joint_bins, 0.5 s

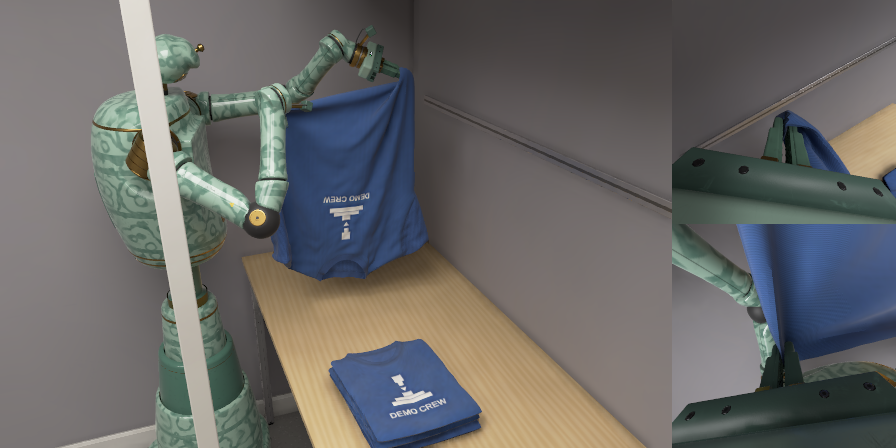R joints 57 22 -20 126 128 -99 106, 327 -20 661, -2 93 -36, 17 -35 -92, 4. L joints 89 4 -43 65 48 -93 31, 695 74 731, 91 -4 -41, -25 -84 -48, 6. Torso joints 545. Base. Camera 404 -1722 1072, 4 91 -41, 100 -6 -4

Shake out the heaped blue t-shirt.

128 128 128 128 128 128 128 8 127 128 128 129 128 128 129 17 128 128 128 128
